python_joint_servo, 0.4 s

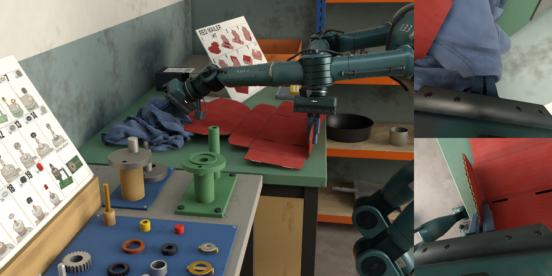R joints 82 -14 -89 79 -100 77 8, 356 219 25, 3 25 -97, 100 -9 1, 3. L joints 86 17 -100 39 53 -31 0, 813 222 83, 86 4 -51, 37 64 67, 3. Torso joints 286. Base. Camera 309 1572 523, 23 -91 -34, -97 -24 -3
right.servo_j([1.438, -0.246, -1.555, 1.372, -1.750, 1.340, 0.139])
right.gripper.move(0.003)
left.servo_j([1.503, 0.303, -1.737, 0.678, 0.927, -0.534, -0.003])
left.gripper.move(0.003)
torso.move(0.286)
base.move(0.000, 0.000, 0.000)

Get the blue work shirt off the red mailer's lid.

right.servo_j([1.434, -0.244, -1.555, 1.375, -1.751, 1.333, 0.148])
right.gripper.move(0.000)
left.servo_j([1.500, 0.301, -1.732, 0.665, 0.952, -0.532, -0.029])
left.gripper.move(0.034)
